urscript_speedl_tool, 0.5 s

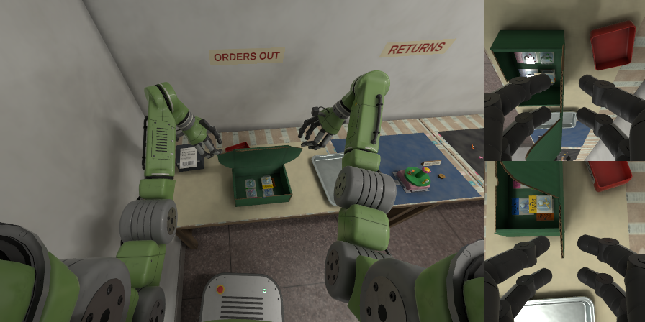R 243 537 483, -45 89 1, -9 -6 99, 25, tips 18 -21 147, 18 20 146, -18 21 147, -18 -21 147. L -98 537 449, 45 89 9, -10 -5 99, 26, tips 18 21 146, 18 -21 146, -18 -21 146, -18 21 146. Base. Camera 1572, 0 81 58, 100 0 0

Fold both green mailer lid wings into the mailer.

speedl(in_tool([0.004, -0.006, 0.087, -0.02, 0.02, -0.03]), a=5) # right
rq_move(230) # right
set_thumb([0.000, 0.016, -0.001]) # right
set_index([0.000, -0.013, 0.000]) # right
set_middle([0.000, -0.017, 0.000]) # right
set_ring([0.000, 0.018, 0.000]) # right
speedl(in_tool([-0.001, -0.009, 0.086, -0.05, 0.00, 0.03]), a=5) # left
rq_move(231) # left
set_thumb([0.000, -0.018, 0.001]) # left
set_index([0.000, 0.016, 0.000]) # left
set_middle([0.000, 0.016, 0.000]) # left
set_ring([0.000, -0.016, 0.000]) # left
set_base([0.000, 0.000, 0.000])
